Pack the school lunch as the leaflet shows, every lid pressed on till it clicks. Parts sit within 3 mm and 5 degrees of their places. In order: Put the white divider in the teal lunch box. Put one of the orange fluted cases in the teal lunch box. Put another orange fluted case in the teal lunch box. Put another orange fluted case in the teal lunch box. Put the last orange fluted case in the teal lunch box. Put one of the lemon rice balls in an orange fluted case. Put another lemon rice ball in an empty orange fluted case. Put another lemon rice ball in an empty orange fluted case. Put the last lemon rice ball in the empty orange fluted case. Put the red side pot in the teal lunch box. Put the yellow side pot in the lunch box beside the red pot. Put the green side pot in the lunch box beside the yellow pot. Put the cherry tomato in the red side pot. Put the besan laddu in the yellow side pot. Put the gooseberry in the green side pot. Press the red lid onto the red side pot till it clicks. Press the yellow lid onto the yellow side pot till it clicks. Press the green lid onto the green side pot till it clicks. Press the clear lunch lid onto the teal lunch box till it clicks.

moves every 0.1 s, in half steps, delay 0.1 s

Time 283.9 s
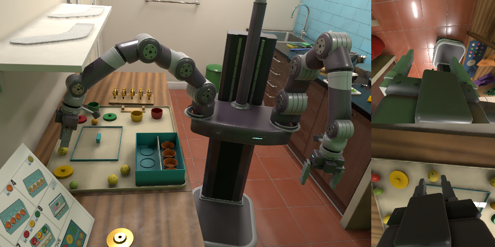C530 R402658470474596489460500591040e472573505 L635666448500600501401500512094e629552487

R494524499
R497512501
R502504501
hold
hold
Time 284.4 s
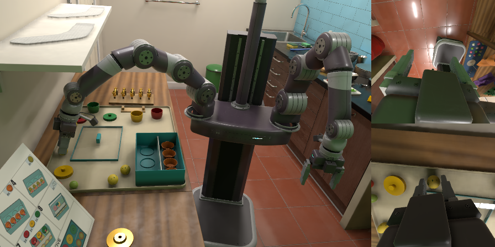C530 R401663470473596489460500591040e471576504 L635666448500600501401500512094e629552487

hold
R501496503499500502497
R501496503499500502496
hold
R504498502500500500497
hold
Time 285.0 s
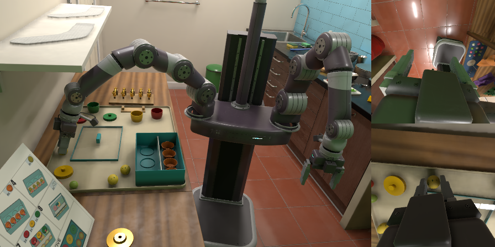C530 R401663470473595488460500591033e471576504 L635666448500600501401500512094e629552487

R504498502500500500497
hold
hold
R504482500
R509458500
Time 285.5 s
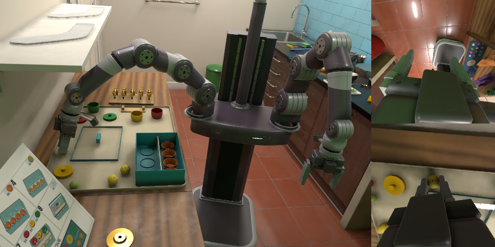C530 R401662470473596488460500591032e471575504 L635666448500600501401500512094e629552487

R528446494500492500500
R558456487500478500500
R584472480500468500500
R600478477500462500500
R608478474501460498500
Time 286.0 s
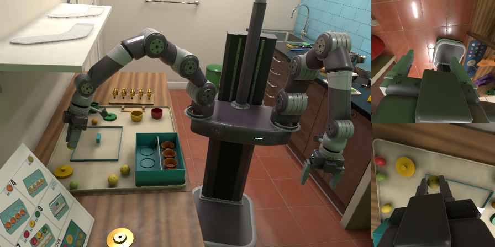C530 R414654467475595484445499584032e479566505 L635666448500600501401500512094e629552487

R609476475499460497500
R609478475499462497500
R609478475500462500500
R609478475500460500500
R610478473499460497500
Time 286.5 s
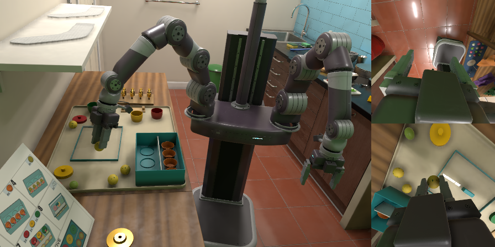C530 R444648459482595476418499557032e498553509 L635666448500600501401500512094e629552487

R609480475499460497500
R607480476501460498500
R604482477501462498500
R599486479501464498500
R600490480499464497500
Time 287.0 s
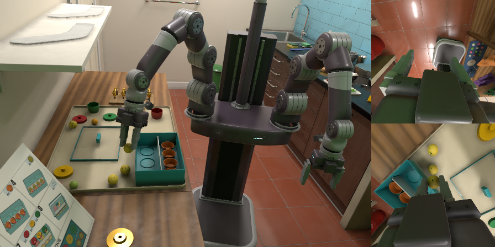C530 R469644454491596472404499529032e509548511 L635666448500600501401500512094e629552487

R607494476499464497500
R607498476499464497500
R604502477498464499500
R593502480498466499500
R578502484501472498500
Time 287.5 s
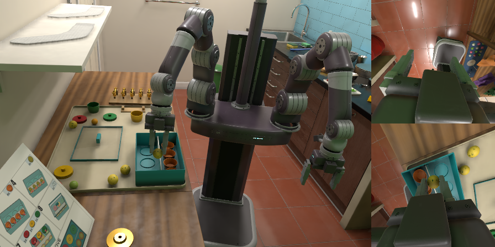C530 R495644448500595470400499499032e519546513 L635666448500600501401500512094e629552487

R557500489501480498500
R539500493499486497500
R522500496499490497500
hold
hold
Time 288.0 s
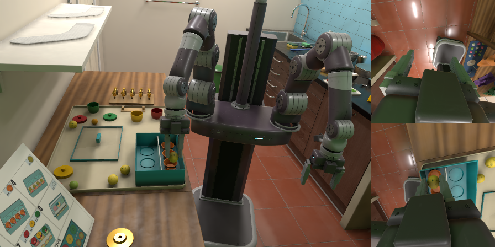C530 R506644446505596471401500484032e522546513 L635666448500600501401500512094e629552487

R501498503
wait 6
R499498502
hold
hold
hold
R497528501
R495556502
